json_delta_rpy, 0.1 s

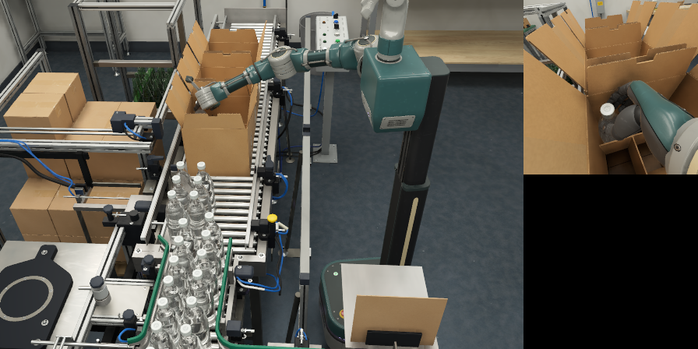R 686 -471 228, 50 -40 -77, -61 -79 1, 36, tips 15 22 124, 20 73 125, 4 73 125, -12 72 121, -28 75 110. Base. Camera 522 1422 1436, -3 -76 -65, -100 7 -3

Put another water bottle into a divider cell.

{"arm": {"little": {"little_x": 0.0, "little_y": -1.2, "little_z": 0.0}}}
